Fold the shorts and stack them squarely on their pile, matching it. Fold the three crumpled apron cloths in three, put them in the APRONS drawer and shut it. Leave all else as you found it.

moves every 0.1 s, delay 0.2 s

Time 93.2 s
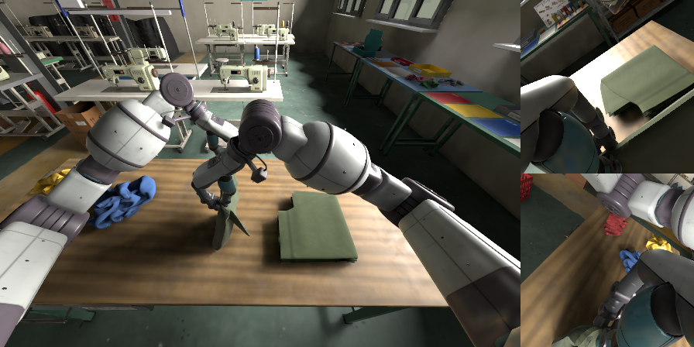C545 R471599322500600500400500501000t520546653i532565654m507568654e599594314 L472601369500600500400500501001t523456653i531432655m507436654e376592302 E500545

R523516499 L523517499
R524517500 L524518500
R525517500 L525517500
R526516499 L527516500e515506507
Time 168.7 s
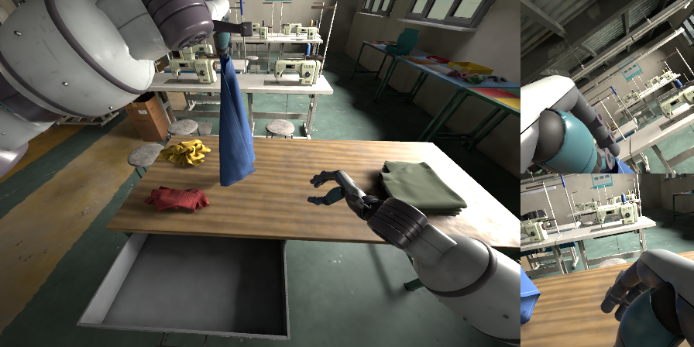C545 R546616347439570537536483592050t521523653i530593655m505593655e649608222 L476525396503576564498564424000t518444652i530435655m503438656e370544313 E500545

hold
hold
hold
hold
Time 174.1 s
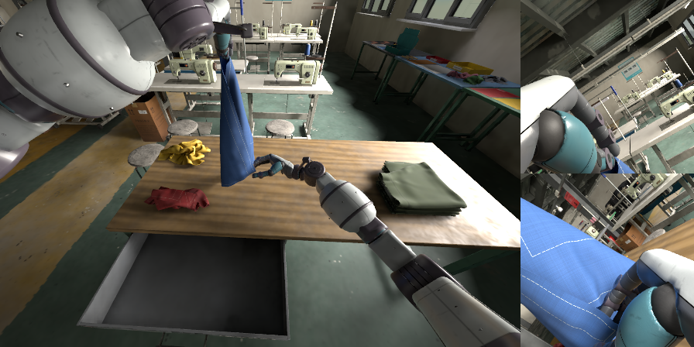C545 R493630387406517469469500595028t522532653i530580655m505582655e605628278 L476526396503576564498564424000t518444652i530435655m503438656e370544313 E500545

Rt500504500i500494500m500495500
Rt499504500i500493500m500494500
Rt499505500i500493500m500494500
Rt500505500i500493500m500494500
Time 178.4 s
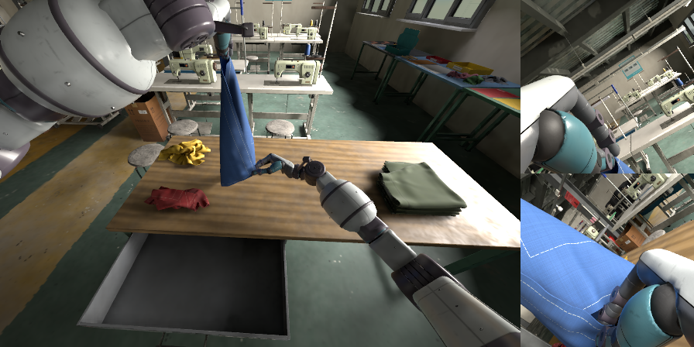C545 R495629388407520470469499595000t521548653i531563655m508560654e607627279 L476526397502577563499563423000t518444652i530434655m503438656e372543314 E500545

R530485513507499492500 L499501508496494500500
R532484514508499490500e521477510 L498501509496493501500
R533482514508499490500e522475510 L497502509497493501500
R535482513507499490500 L497502509497493500500
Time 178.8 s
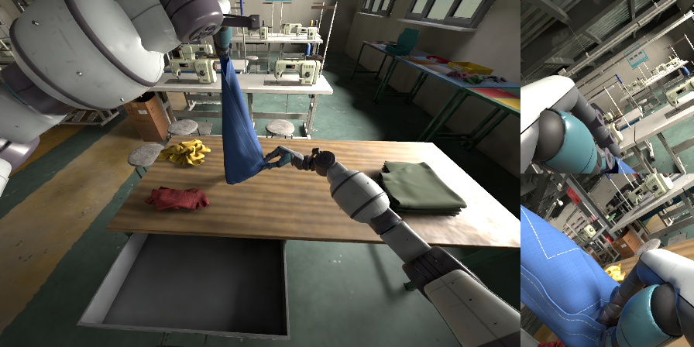C545 R505625392410531471467494594000t521548653i531563655m508560654e612622281 L476527399498580560504560420000t518444652i530434655m503438656e374542316 E500545

R535483512507499491500 L497504509498494500500
R535482511507499491500 L496505509500495500500
R534483510507500490500 L496507510501496500500
R534481510507500490500 L496507510500496500500
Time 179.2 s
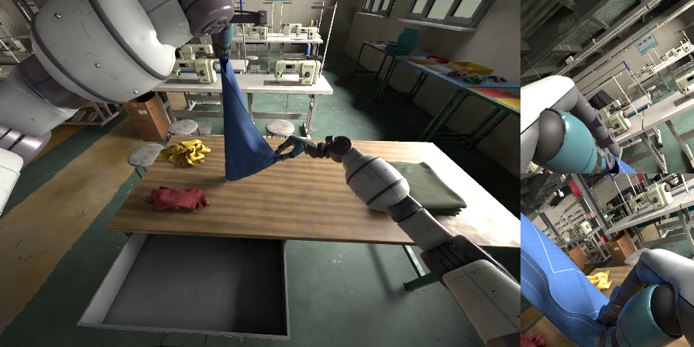C545 R520619397415546474465489593000t521548653i531563655m508560654e620612284 L474528403492582557511557419000t518444652i530434655m503438656e379541319 E500545

R533480510506500491500 L496508510500495500500
R533480510506500491500e516476504 L495510511500495500500e503500502
R532478510506500491500e516475504 L495512511500496501500
R531476510507500490500 L494511512501496501500
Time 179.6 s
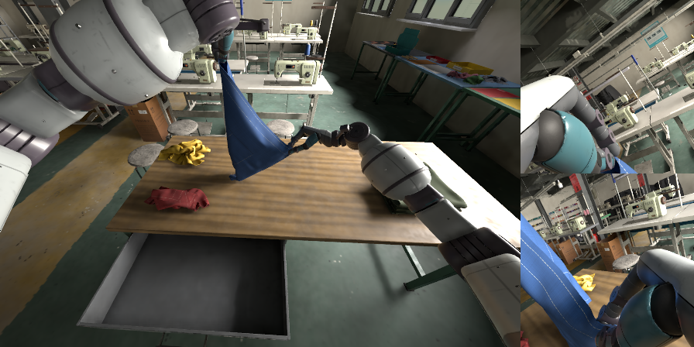C545 R534612402422559479464486592000t521548653i531563655m508560654e627604285 L472531407489582556516557420000t518444652i530434655m503438656e381543320 E500545

R529475511508500490500 L495514512500495500500
R527474512509500489500 L494514512500495500500
R525472513509501489500 L494514513501495500500
R523470513510502489500 L494516513501495500500
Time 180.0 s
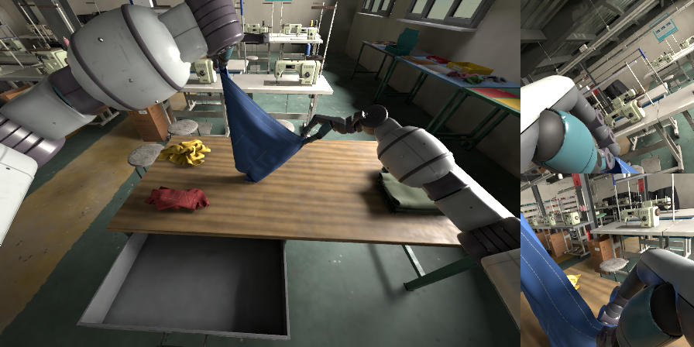C545 R547602406431571486461481590000t521549653i531563655m508560654e633595287 L470537412485582555521557421000t518444652i530434655m503438656e382544321 E500545

R521467513510502489500 L494517513500494500500
R518466513510501489500 L494516513500494500500
R516466513510501488500 L495515513500495500500e505504503
R514466514510502488500e505476507 L495516513500495500500e505503503
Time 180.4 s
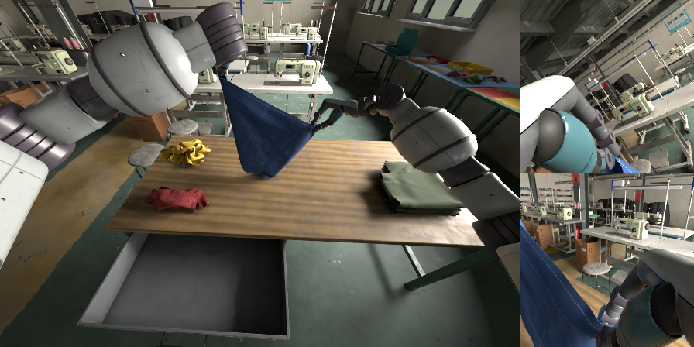C545 R557590412443582497460475588000t521549653i531563655m508560654e636586289 L467543417481582554527557423000t518444652i530434655m503438656e384547322 E500545

R510464513510502489500e504476508 L495514513501495500500
R507462513510503490500 L496513512501495500500
R504463512510503491500 L497513512500495500500
R503462512510503491500 L497511512500495500500
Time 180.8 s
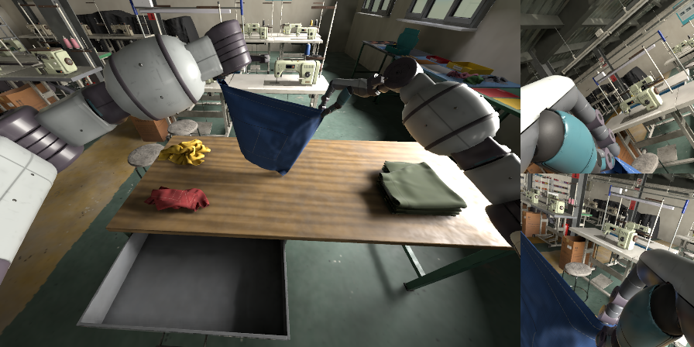C545 R563576418457590511457470585000t521549653i531563655m508560654e638576292 L465549423477582553532557425000t518444652i530434655m503438656e386549323 E500545

R501466511509503491500 L497510511500496500500
R500471510507502492500 L498508509501496500500
R499477508506502494500 L498505507501497500500
R500482506505502496500 L499504505500498500500
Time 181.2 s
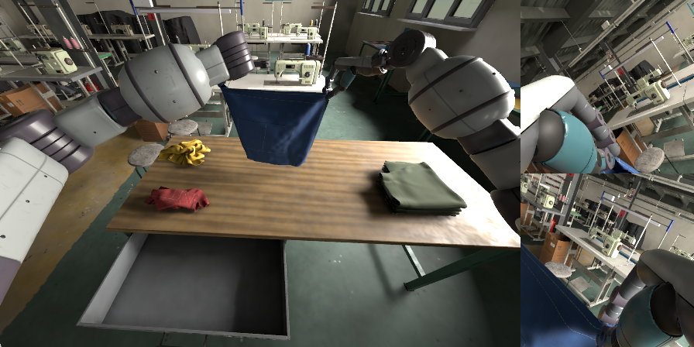C545 R564562424470592524457464583000t521549653i531563655m508560654e637569296 L464554427474582551537557427000t518444652i530434655m503438656e390551325 E500545

R500491502
R501496500501500499500 L500501501
hold
hold
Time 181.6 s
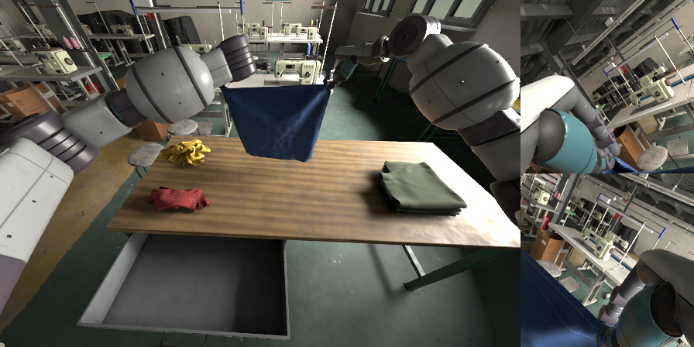C545 R565556426475592529457462582000t521549653i531563655m508560654e636566298 L463556429473582550539557428000t518444652i530434655m503438656e392552325 E500545

hold
hold
hold
hold
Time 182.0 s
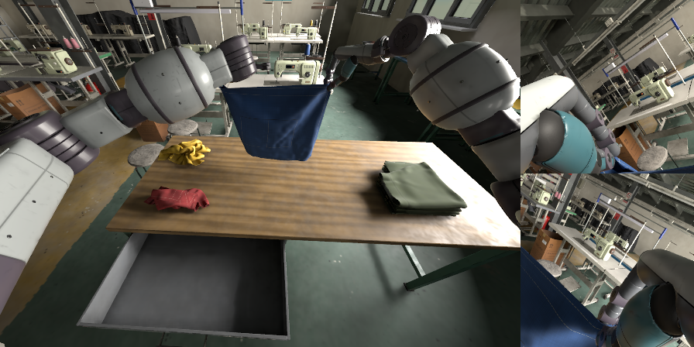C545 R565556426475592529456462582000t521549653i531563655m508560654e636566298 L463556429473582551539557428000t518444652i530434655m503438656e391552325 E500545

hold
hold
hold
hold
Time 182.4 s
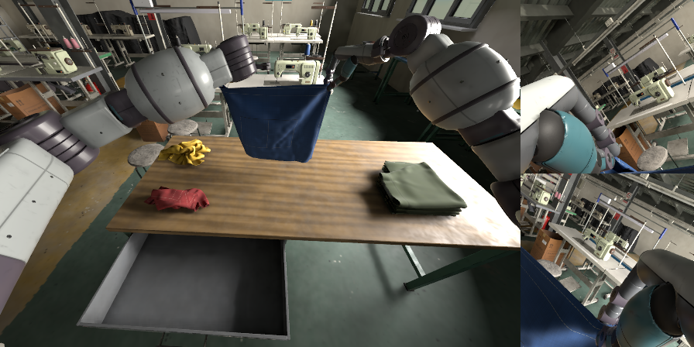C545 R565556426475592529456462582000t521549653i531563655m508560654e636566298 L463556429473582551539557428000t518444652i530434655m503438656e391552326 E500545

hold
hold
hold
hold
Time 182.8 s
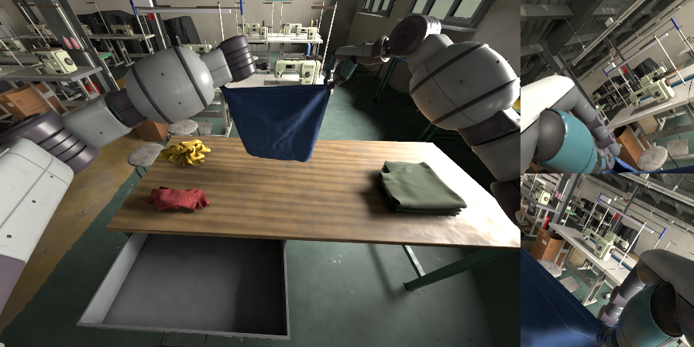C545 R565556426475592529456462582000t521549653i531563655m508560654e636566298 L463556429473582551539557428000t518444652i530434655m503438656e391552325 E500545

hold
hold
hold
hold
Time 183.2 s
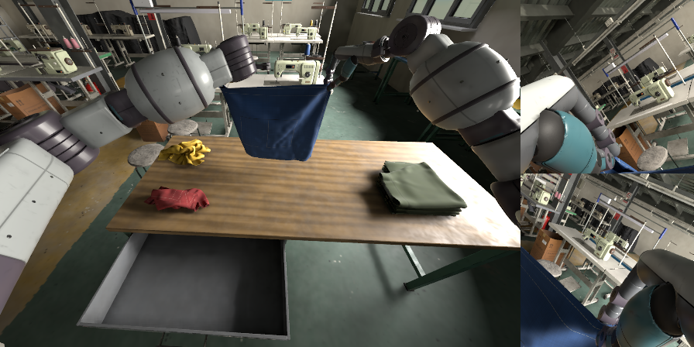C545 R565556426475592529456462582000t521549653i531563655m508560654e636566298 L463556429473582551539557428000t518444652i530434655m503438656e391552325 E500545

hold
hold
hold
hold
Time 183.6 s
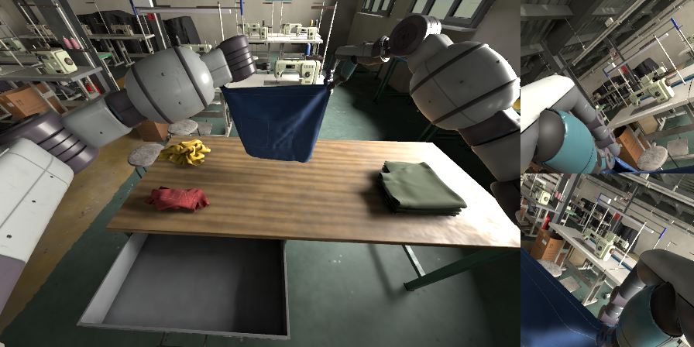C545 R565556426475592529456462582000t521549653i531563655m508560654e636566298 L463556429473582551539557428000t518444652i530434655m503438656e391552325 E500545

hold
hold
hold
hold
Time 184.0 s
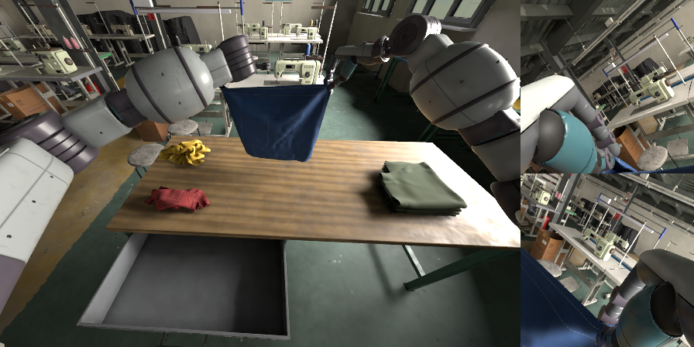C545 R565556426475592529456462582000t521549653i531563655m508560654e636566298 L463556429473582551539557428000t518444652i530434655m503438656e391552325 E500545

hold
L500500500500499500500
R500500501 L500501500499497499500
R500501501 L500501500498495498500
R500503501499499500500 L500502501498492496500
R500504500499499499500 L500502501497490495500e515498507
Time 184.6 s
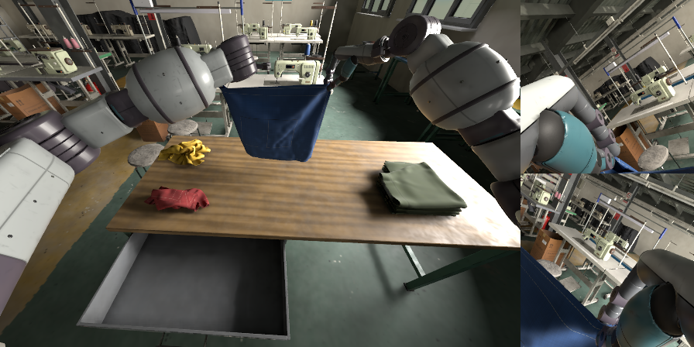C545 R565556426475592529456462582000t521549653i531563655m508560654e636566299 L463556429473582550540557428000t518444652i530434655m503438656e392552326 E500545

R501504500499499499500 L500504501496488494500
R500504500499499499500 L500503501496487493500
R500505500498499499500 L500504501496487493500
R500505501498499499500 L499503502495487493500
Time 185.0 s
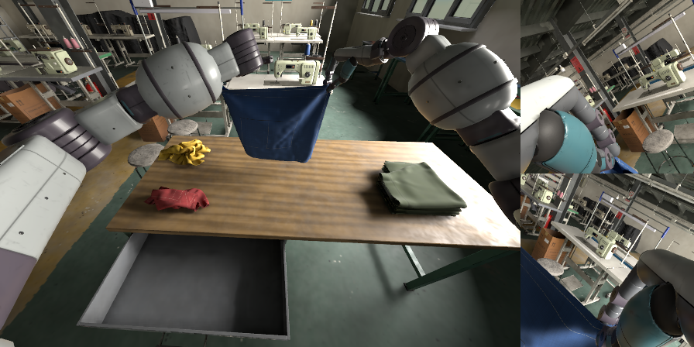C545 R565557426475593528455464582000t521549653i531563655m508560654e636566299 L463557429472586542553550432000t518444652i530434655m503438656e398552329 E500545

R500504501499499499500 L498504502495487493500e520497508
R500505501499498499500 L499504502496487493500e516489507
R500504500498498499500 L500504501496487494500e509464506
R500504500 L499502501496486494500e505448504
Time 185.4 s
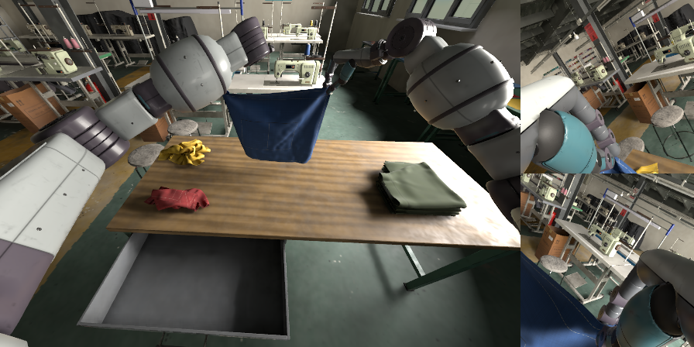C545 R565559426476594525453466582000t521549653i531563655m508560654e635566300 L463559430475592531570539440000t518444652i530434655m503438656e406553332 E500545

R500504500499499499500 L497501501495486493500e507449503
R500506500499499499500 L497503501495487492500e509461502
R500504501498499499500 L498503501495487492500e511468501
R500505501498499499500 L498503501495487492500e512473501
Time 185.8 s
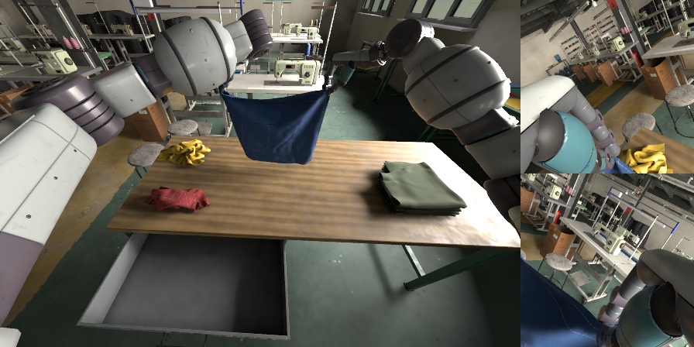C545 R565561426476594523451468581000t521549653i531563655m508560654e634566300 L463561430479595521583529453000t518443651i530434655m503437656e410536334 E500545

R500504501499499499500 L498503502495487492500e515476502
R501505500499499499500 L498504501495487493500e514481501
R501503500499499499500 L499502501496487493500e516482502
R501504500498499499500 L498503501496487493500
